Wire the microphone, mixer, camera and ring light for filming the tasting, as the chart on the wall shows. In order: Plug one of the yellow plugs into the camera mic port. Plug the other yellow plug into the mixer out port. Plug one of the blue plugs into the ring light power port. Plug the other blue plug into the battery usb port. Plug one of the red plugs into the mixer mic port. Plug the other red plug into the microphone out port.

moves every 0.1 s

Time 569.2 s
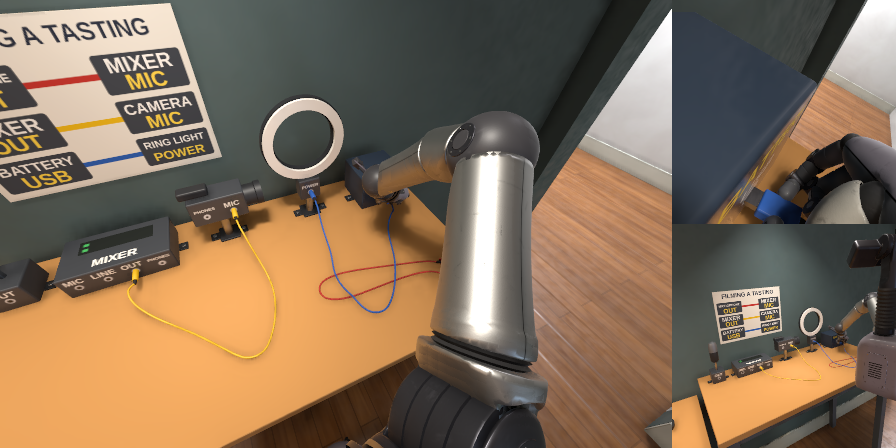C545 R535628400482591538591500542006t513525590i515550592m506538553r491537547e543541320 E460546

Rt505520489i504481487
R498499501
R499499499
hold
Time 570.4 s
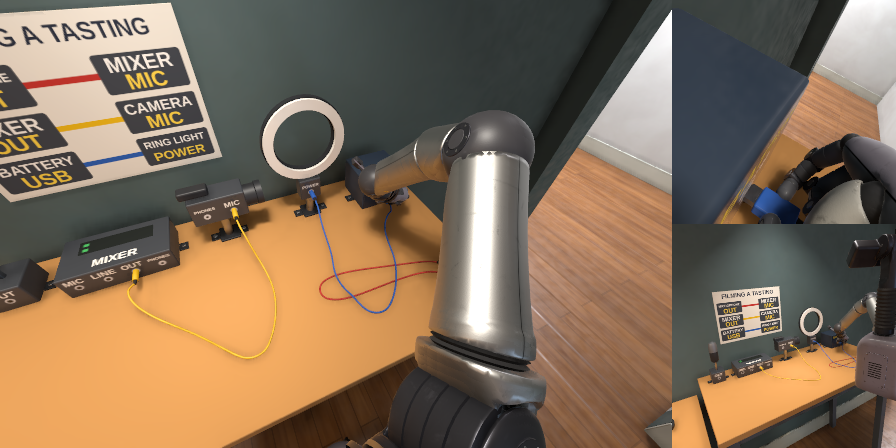C545 R536628399486591539594500534006t516525591i516550592m506538553r491537547e542541320 E460546

R498499503500503500500t501510496i501491495m500500499r500500499
R498499504t501511495i501490494
Rt502513494i502488492
Rt503515493i503486492r500500501
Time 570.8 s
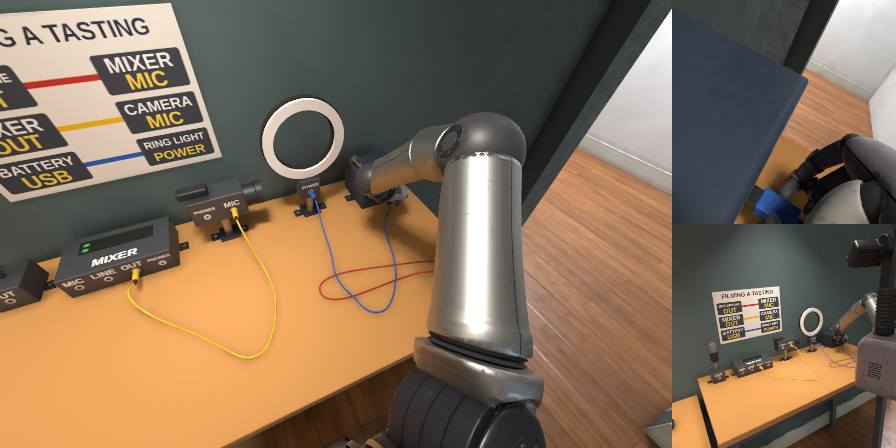C545 R535628400487591539595500532006t515525591i515550592m506538552r491536546e541542321 E460546

Rt503517491i503485490m500500501r500500501
Rt503519490i504483488
Rt503521489i504482487
hold
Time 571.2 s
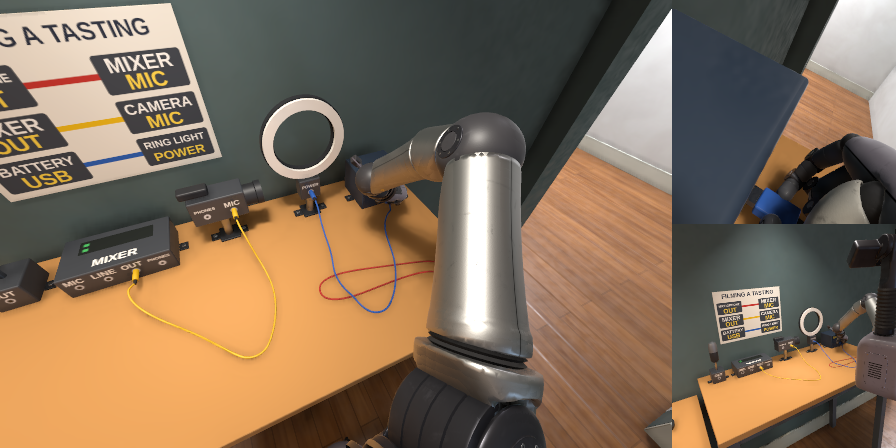C545 R535628400487591539595500532006t515525591i516550592m506538553r491537547e540542321 E460546

hold
R497500503500497500500
R496500505500495500500
R495500506500497500500
